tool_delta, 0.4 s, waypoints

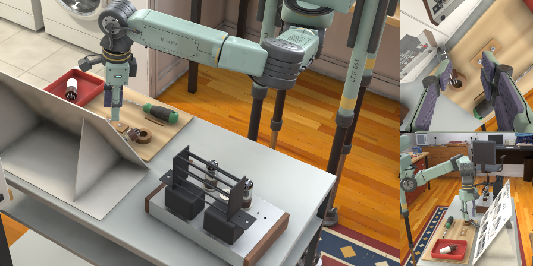R -167 935 1177, -8 100 -1, -20 0 98, 43. Base. Camera 1037, 3 65 76, 100 -4 0

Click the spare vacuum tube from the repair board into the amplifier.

R481461503503501463500 B500500500
